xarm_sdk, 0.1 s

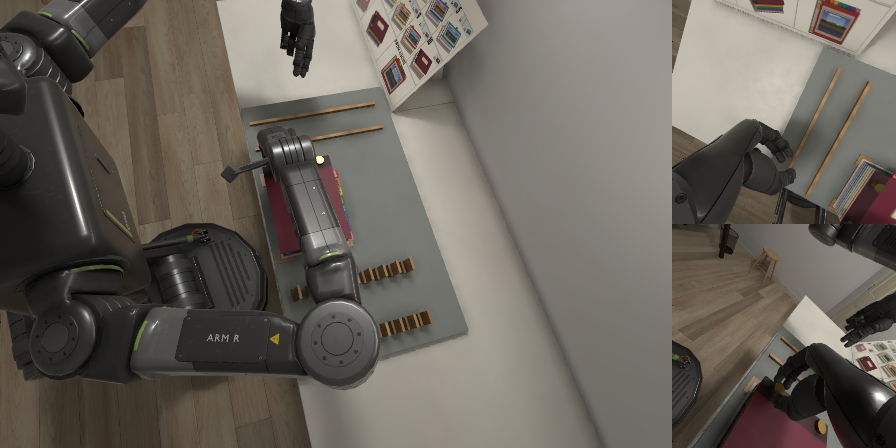R 383 25 893, 0 0 -100, 8 100 0, 11, tips 15 31 124, 24 57 126, 6 57 125, -10 42 56, -22 42 51. L 519 200 947, -44 -59 -67, -42 -53 74, 15, tips 15 -32 125, 24 -62 126, 6 -62 126, -10 -41 66, -21 -40 59. Base. Camera 292 -346 1592, 22 25 -94, 90 -42 9
right.set_servo_cartesian([382.7, 24.6, 893.3, 180.0, 0.0, 175.1])
right.set_gripper_position(98)
right.move_thumb(14.7, 31.2, 124.4)
right.move_index(24.0, 57.5, 125.7)
right.move_middle(5.6, 57.0, 125.1)
right.move_ring(-10.4, 42.5, 55.8)
right.move_little(-21.9, 41.6, 51.0)
left.set_servo_cartesian([519.5, 200.4, 946.8, 132.3, -0.8, -37.7])
left.set_gripper_position(132)
left.move_thumb(14.7, -32.0, 124.8)
left.move_index(23.9, -62.1, 125.6)
left.move_middle(6.4, -61.7, 125.8)
left.move_ring(-9.9, -40.6, 65.6)
left.move_little(-21.0, -39.5, 59.1)
base.move(0.0, 0.0, 0.0)

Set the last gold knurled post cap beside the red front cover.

right.set_servo_cartesian([382.2, 24.3, 888.7, 180.0, 0.0, 175.2])
right.set_gripper_position(0)
right.move_thumb(16.1, 43.1, 121.3)
right.move_index(22.1, 50.6, 123.8)
right.move_middle(5.5, 51.5, 122.6)
right.move_ring(-10.6, 42.8, 55.4)
right.move_little(-21.1, 40.7, 51.8)
left.set_servo_cartesian([519.4, 200.3, 947.4, 132.4, -0.8, -37.7])
left.set_gripper_position(128)
left.move_thumb(14.7, -32.1, 124.8)
left.move_index(23.8, -61.4, 126.0)
left.move_middle(6.4, -61.5, 125.6)
left.move_ring(-9.9, -40.6, 65.1)
left.move_little(-21.5, -39.5, 58.5)
base.move(0.0, -0.1, 0.0)
